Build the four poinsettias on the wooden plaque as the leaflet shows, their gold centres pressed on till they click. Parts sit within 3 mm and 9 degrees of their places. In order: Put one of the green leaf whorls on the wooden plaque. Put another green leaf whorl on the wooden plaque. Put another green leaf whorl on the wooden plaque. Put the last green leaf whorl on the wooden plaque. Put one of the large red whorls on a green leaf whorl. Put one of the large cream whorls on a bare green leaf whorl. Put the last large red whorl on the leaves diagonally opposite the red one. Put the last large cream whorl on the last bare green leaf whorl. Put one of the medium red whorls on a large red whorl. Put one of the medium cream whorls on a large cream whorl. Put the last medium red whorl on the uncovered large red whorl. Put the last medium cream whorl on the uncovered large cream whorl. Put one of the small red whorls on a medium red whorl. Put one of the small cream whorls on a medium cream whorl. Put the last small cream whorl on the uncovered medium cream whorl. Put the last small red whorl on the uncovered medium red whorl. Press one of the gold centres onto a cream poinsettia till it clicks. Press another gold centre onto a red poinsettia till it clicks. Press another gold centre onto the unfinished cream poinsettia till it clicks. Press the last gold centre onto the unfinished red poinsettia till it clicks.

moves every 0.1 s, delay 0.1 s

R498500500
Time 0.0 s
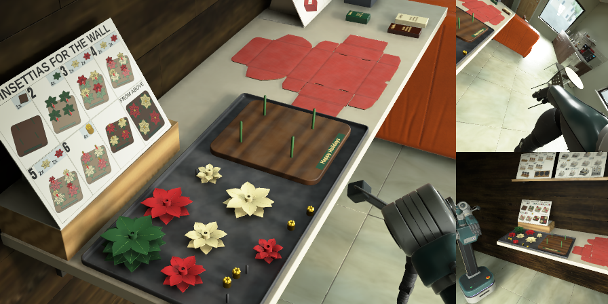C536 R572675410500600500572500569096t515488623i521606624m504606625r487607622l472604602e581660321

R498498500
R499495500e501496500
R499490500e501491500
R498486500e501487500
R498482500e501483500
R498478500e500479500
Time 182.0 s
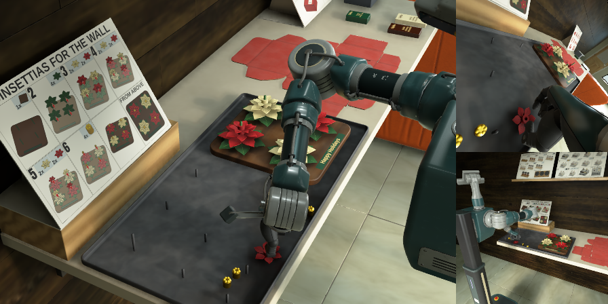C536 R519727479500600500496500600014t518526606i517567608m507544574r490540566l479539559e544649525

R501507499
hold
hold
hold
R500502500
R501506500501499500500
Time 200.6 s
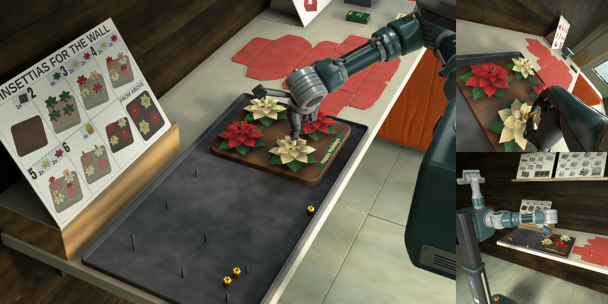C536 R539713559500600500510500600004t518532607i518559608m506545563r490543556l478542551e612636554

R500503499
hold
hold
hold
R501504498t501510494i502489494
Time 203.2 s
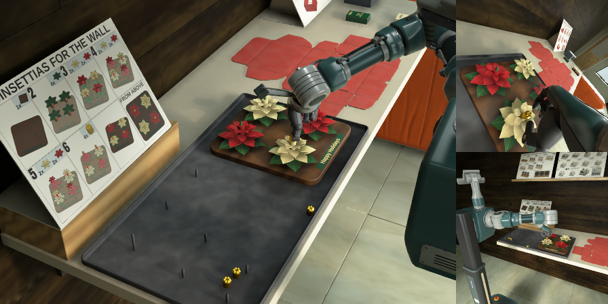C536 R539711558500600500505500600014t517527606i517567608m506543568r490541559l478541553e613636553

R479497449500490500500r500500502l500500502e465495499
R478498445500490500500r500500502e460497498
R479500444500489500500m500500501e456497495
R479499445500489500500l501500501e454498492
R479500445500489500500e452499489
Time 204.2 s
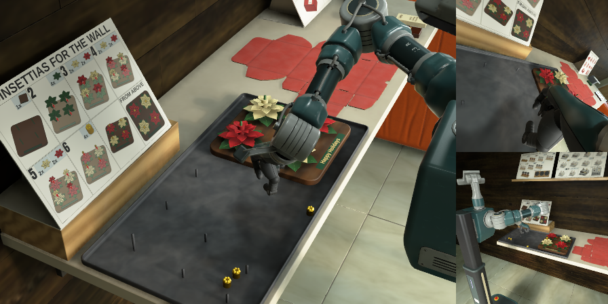C536 R516709503500600501465499594014t517527606i517568608m506543574r490541566l479540559e567633544

R479505445499489500500
R479507446500489500500
R478510446500489500500e461511462
R479514447500489501500e465512462
R481519451500490501500e470515464
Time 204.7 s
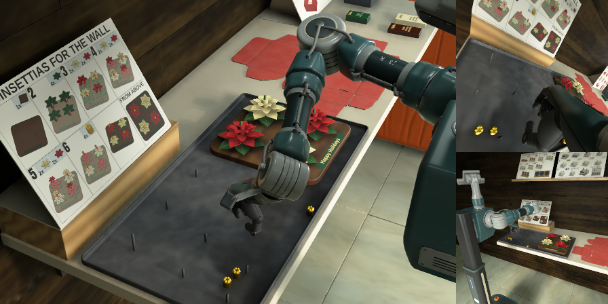C536 R505713475500600500448500585014t517527606i517568608m506543574r490541566l479540559e544637526

R487523464500491500500
R492526478500493500500
R497521490
R499515497
R501508500
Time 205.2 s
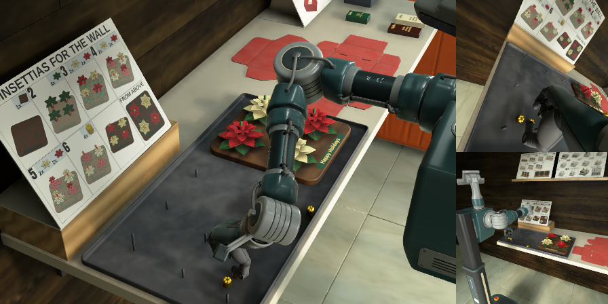C536 R499724459500600501437500577014t517527606i517568608m506543574r490541566l479540559e535645513

hold
hold
R500499499
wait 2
R499507499
R497515499500499500500e499507497
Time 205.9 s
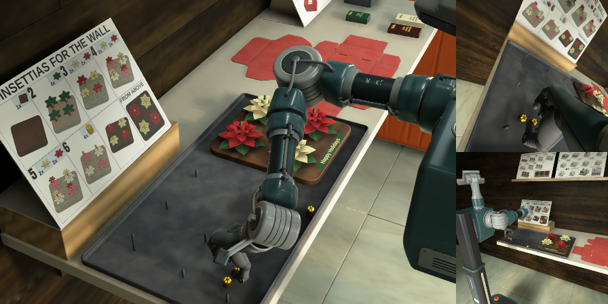C536 R498726459500600500437500577014t517527606i517568608m506543574r490541566l479540559e535647513

R498518499e499508497
R500515499e499507497
R501510498
R501506498
R500503499
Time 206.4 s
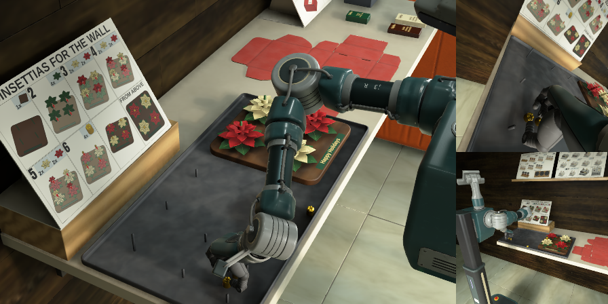C536 R498733459500600500436500577014t517527606i517568608m506543574r490541566l479540559e534650512

hold
hold
hold
Rt501505500i501495500
R501500499
Rt500504500i500495500
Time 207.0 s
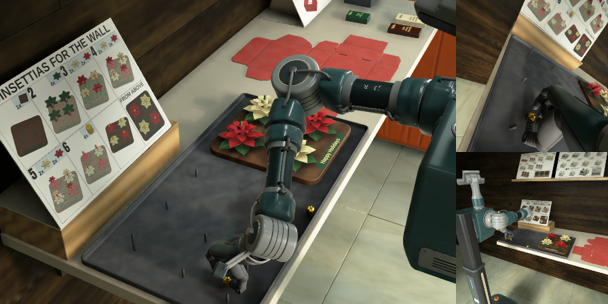C536 R498734459500600500436500577010t518529606i518565608m506543574r490541566l479540559e534651512

Ri500495500
Ri501495500
Rt500502500i501495500
Rt500500499i500499499
Rt501504497i501496497m500500498r500500498l500500499
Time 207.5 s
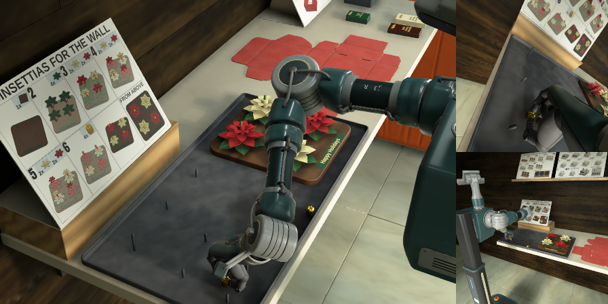C536 R498734459500600500436500577005t517532607i518560608m506543574r490541566l479540559e534651512

R501500499t501507496i501493495m500500497r500500497l500500497
Rm500500497r500500497
R501496499t501508497i501491497m500500497r500500497l501500498
R501490499m500500497r500500497l501501498
R500482500t501509496i502490496m500500497l501501498
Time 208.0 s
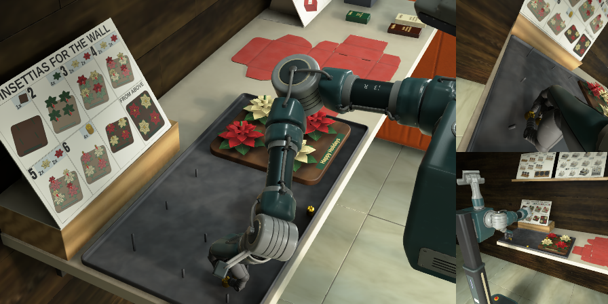C536 R498733459500600500436500577004t518533606i518559608m506544570r490540562l479540556e534650512

R500476502m500500497r500500497l500500498
R501470512m500500497l500500498e508479515
R503468526m500500497r500501497l500500498e516473526
R504469539e525471534
R505476547m500501498l500501499
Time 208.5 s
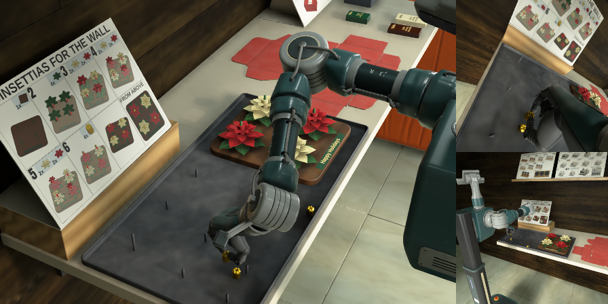C536 R498721465500600500436500577004t518533607i519559608m506544565r490541558l479540553e538641518

R505482550m500501498r499501499l500501499
R505487551
R504488552e543486534
R505491552500501500500e543488529
R505493552e544491526
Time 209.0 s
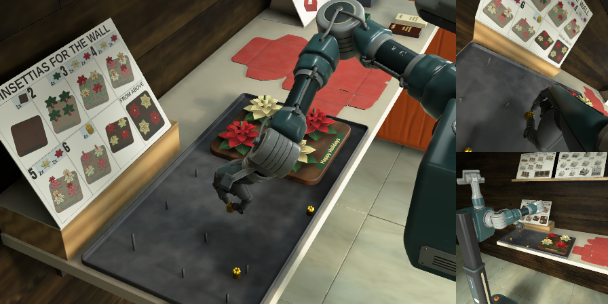C536 R500712491500600500436500577004t518533607i519559608m506545563r490542557l478541551e557632537

R505494552e543495523
R504494553e544496521
R505496553e542498517
R505497553e540500514
R505497553e537500511
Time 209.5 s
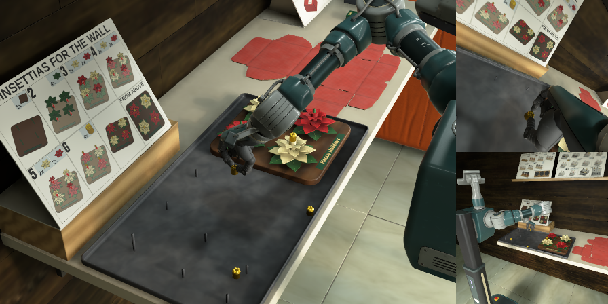C536 R503709522500600500436500577004t518533606i519559608m506545563r490542556l478541551e579629548

R504498553e534502509
R505499553e528504506
R505498552e527502505
R505499552e521502503
R505499552
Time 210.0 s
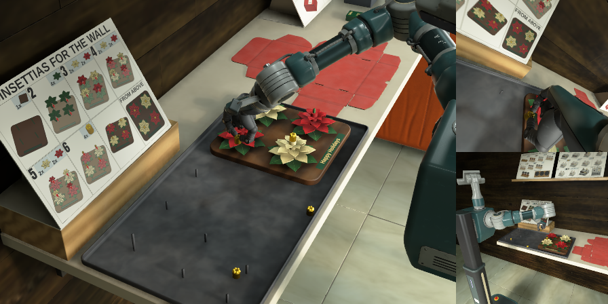C536 R505708550500600500436500577004t518533606i519559608m506545563r490542556l478541551e595630552

R505500553
R504501548
R503503538
R503505525
R502507513e498501500
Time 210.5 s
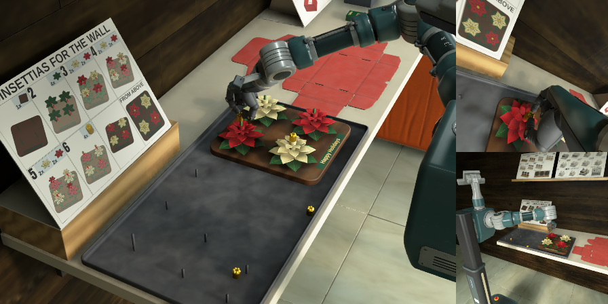C536 R507709574500600500436500577004t518533606i519559608m506545563r490542556l478541551e602632553

R501506505
hold
hold
hold
R501500498
R502502498
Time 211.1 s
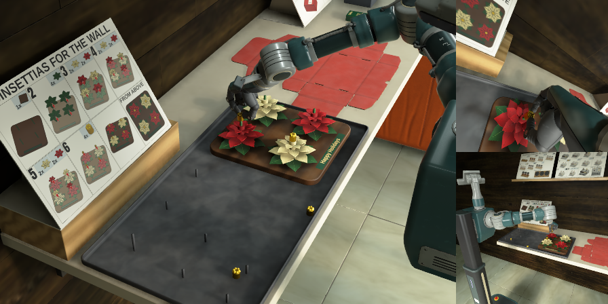C536 R507712577500600500437500577004t518533606i519559608m506545563r490542556l478541551e601633553

R502503498
R502504498
R501505498
R500506498
R500505499
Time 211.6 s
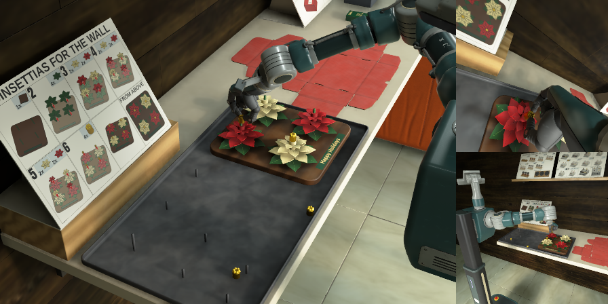C536 R507714577500600500437500577004t518533606i519559608m506545563r490542556l478541551e601633553

R501499498
hold
hold
hold
hold
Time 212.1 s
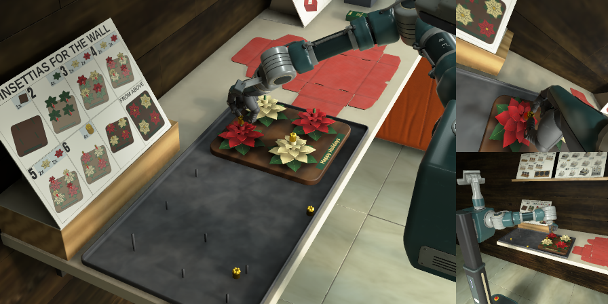C536 R507714577500600500437500577004t517533606i519559609m506545563r490542556l478541551e601634553

hold
hold
R501501498
R500503499
R500504499
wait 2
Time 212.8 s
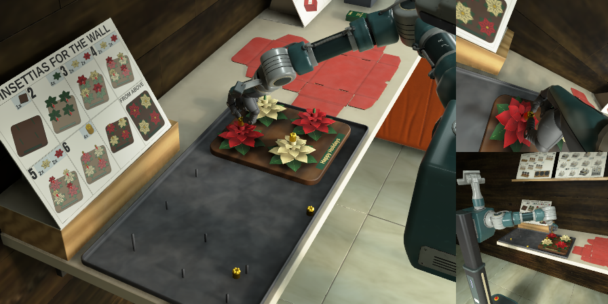C536 R507715577500600500437500577004t517533606i519559609m506545563r490542556l478541551e601634553

hold
R501503498t502510495i502488492r500501499
R501507498
R501510498
R501512499
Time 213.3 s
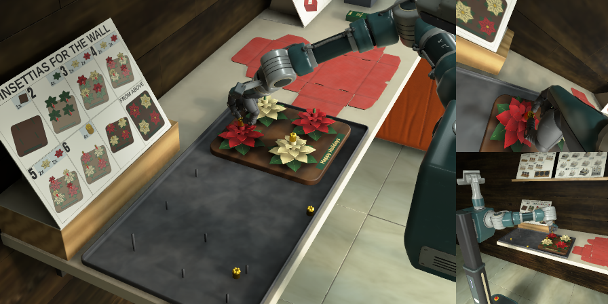C536 R507716577499600500437499577004t518533606i518559608m506545563r490542556l478541551e600635553

Re499511501
Rt501511495i502488494
R501507499
R501503499
R501502499
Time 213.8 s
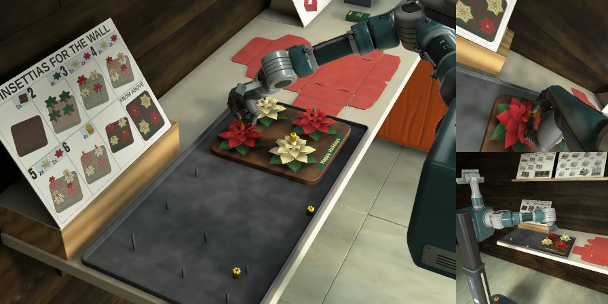C536 R507716577499600500437499577004t518533605i518560607m506545563r490543556l478541551e601637553

hold
hold
R501501498t500505498i501494497
R502500498t500500499i500499500
Rt500499500i500501500
R502499498t500498500i500502500
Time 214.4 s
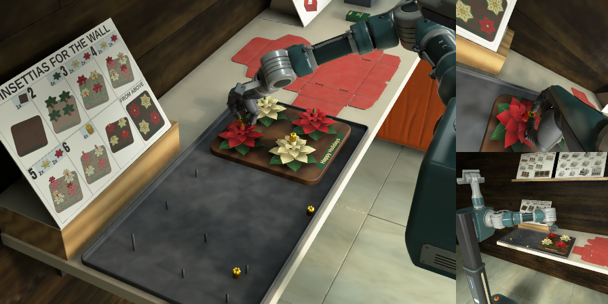C536 R507716577499600500437500577004t517533605i518560608m506545563r490543556l478541551e601636554

R501497498t500497501i500503500
R501495498t500497500i500503500
R500489497500499500500t500495501i499506500m500499504r500500503l500500502
R500485495m500498507r500499504l500499503
R500485484500499500500m500499507r500498507l501498506
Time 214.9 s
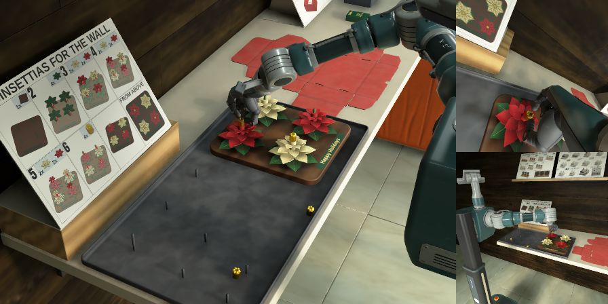C536 R508715577500600500437500577009t517530606i518564608m506545563r490543556l478541551e602636554

R499488469500498500500m500500506
R499493456m500501504r500501503l500500503
R498497448500498500500m500501503r500500502l500500502e492495499
R498499444r500500502e489495499
R497499444500498499500m500500501
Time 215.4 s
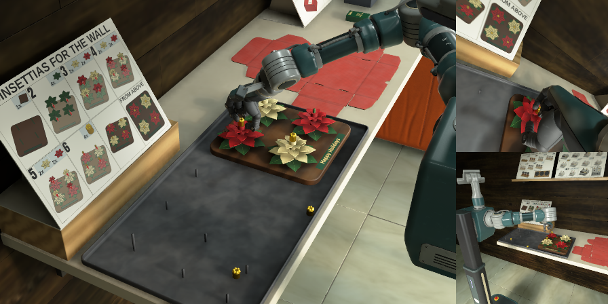C536 R507709560499600500434500575015t518526607i517568608m506544573r490541564l478540558e602634553

R498500444r500499501l500500501
R498500444500498500500r500499501
R498500444500498500500e475499496
R498500443e471497495
R498500444500498500500
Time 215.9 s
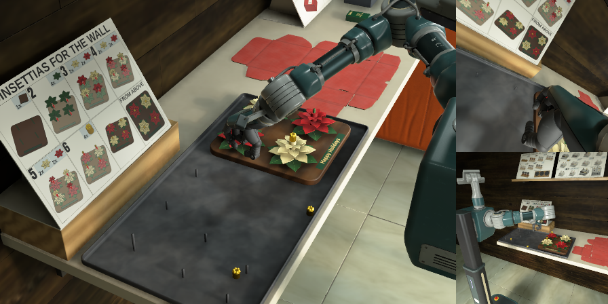C536 R506709532500600500432500573015t518526607i517568608m506544574r490540566l478539559e592633552

R498501444
R498501444500498499500e462502488
R498502444e458501484
R498503444500498500500e458504481
R498505444e458507479
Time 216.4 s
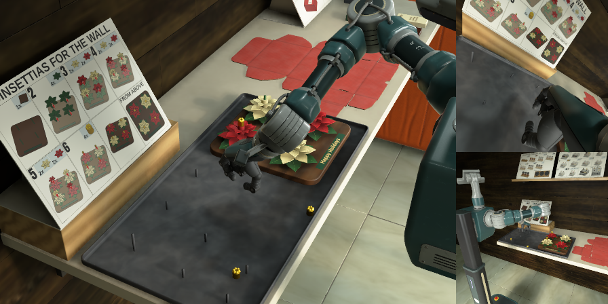C536 R505710503500600500430500571015t517526607i517568608m506544574r490540566l478539560e572634546

R499507444500498500500e457510474
R498510445e457513470
R498516447500498500500
R498519451500498500500
R500523463
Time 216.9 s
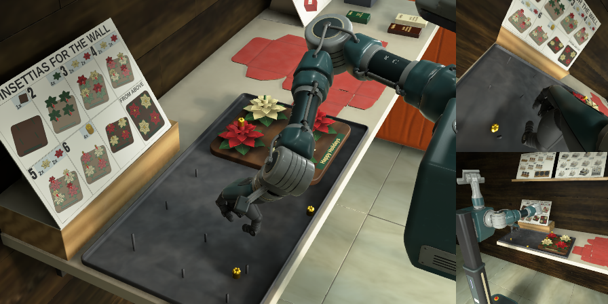C536 R504714475500600500428500569015t518526607i517568608m506544574r490540566l478539560e549640531

R500524477500499500500e485516483
R501521491
R501514497
R501507499
hold
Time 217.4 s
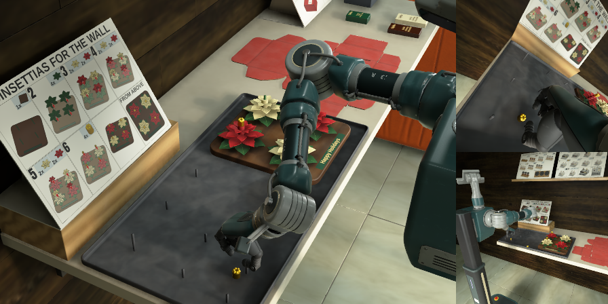C536 R503725465500600500427500568015t518526607i517568608m506544574r490540566l478539560e542648523

hold
R500500498
R500501499
R498509500
R496516501
R497518500
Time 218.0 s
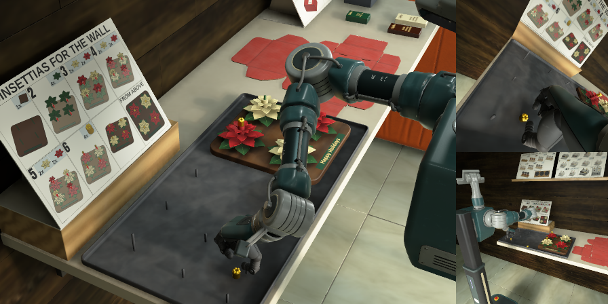C536 R503728465500600500427500568015t518526607i517568608m506544574r490540566l478539560e542650523

R498515499
R500511499
R500506499
hold
R501501499
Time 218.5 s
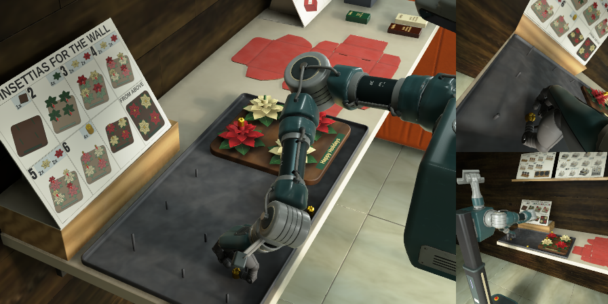C536 R502734465500600500427500568015t518526607i517568608m506544574r490540566l478539560e542654522

R501500499
hold
Rt500503500i500497500
Rt500505500i501495500
Ri501495500
Ri501495500
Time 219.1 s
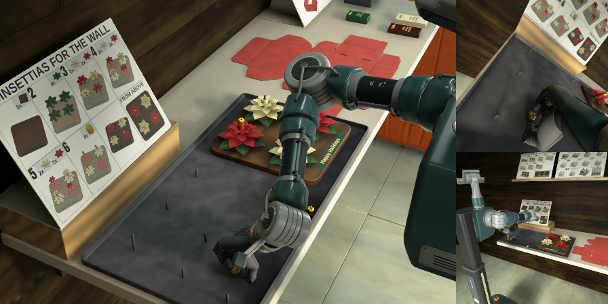C536 R502734465500600500427500568009t518530607i518564608m506544574r490540566l478539560e542655522

Ri500495500
Rt500502500i500495500
Rt500499499i500499499
R501500499t501503497i501496497m500500498r500500498l501500499
Rt501507496i502493496m500500497r500500497l501500497
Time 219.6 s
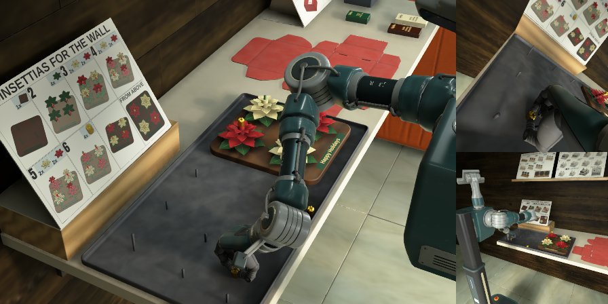C536 R502734465500600500427500568007t517530606i518560608m506544574r490540566l478539560e542654522

Rt501508496m500500497r500500497
R500499499t500508497i501491496m500500497r500500497l501500497
R500493499t500508497m500500497r500500497
R500486499m500500497r500500497l500500498
R501478500m500500497r500500497l500500498
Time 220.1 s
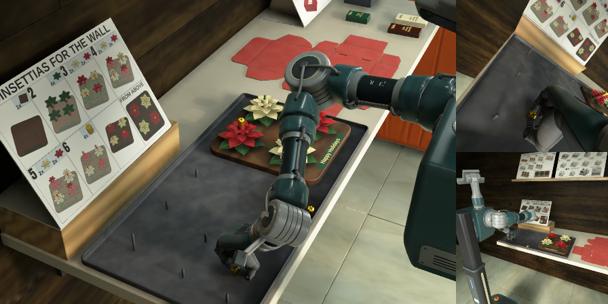C536 R502733465500600500427500568004t518533606i518559608m507544569r490540561l479540555e542654522

R501471503500501500500
R503463514500502500500m500500497r500501497l500501498e510474515
R505460527500503500500e520469525
R506465539500503500500e531471533
R508474548500503499500m500501498r500501499l500501499
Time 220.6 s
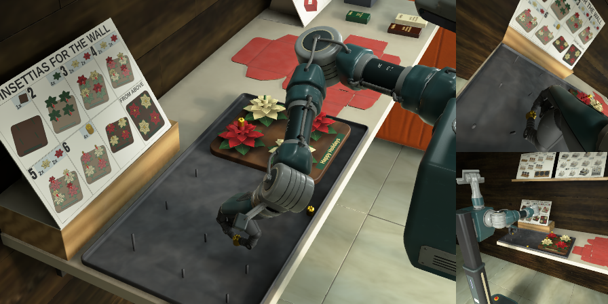C536 R503716473500600500429500570004t518533606i518559608m507544565r490541557l478541552e547644529

R508482552500503499500
R509488553500503500500e548485531
R509493554500503500500i502490495r499502499l500501499
R509496554501503500500
R509498555501503500500
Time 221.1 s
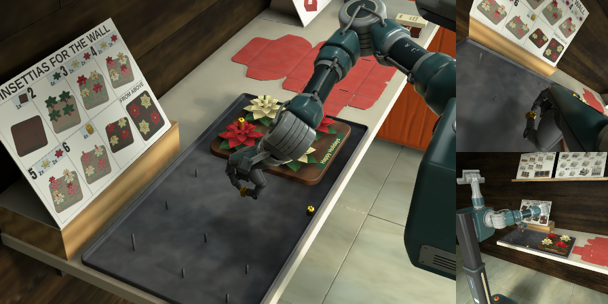C536 R507709499500600499432500573004t518533606i518559608m507545563r490542556l478542551e570635545

R508499555500502500500e549497516
R508499555500503500500e547497513
R509499555e542499508
R509500554501503500500e541501507
R509499555501503500500e536503504
